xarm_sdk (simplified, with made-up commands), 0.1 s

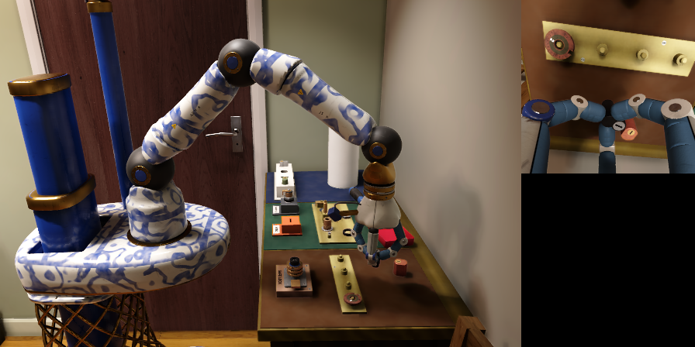R 564 -157 66, 1 0 -100, 39 92 0, 10, tips 0 -12 131, 12 6 131, -13 6 132. Base. Camera 368 -919 554, -5 93 -35, 100 4 -4
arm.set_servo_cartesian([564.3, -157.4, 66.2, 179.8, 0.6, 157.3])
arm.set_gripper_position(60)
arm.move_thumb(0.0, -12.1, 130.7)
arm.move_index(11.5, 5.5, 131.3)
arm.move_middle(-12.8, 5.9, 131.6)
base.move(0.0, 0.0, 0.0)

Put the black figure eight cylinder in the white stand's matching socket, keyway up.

arm.set_servo_cartesian([552.3, -119.4, 101.1, 180.1, 0.1, 167.1])
arm.set_gripper_position(0)
arm.move_thumb(0.0, -9.0, 128.5)
arm.move_index(3.3, 1.8, 126.0)
arm.move_middle(-4.6, 2.3, 126.4)
base.move(0.2, 0.1, 0.0)
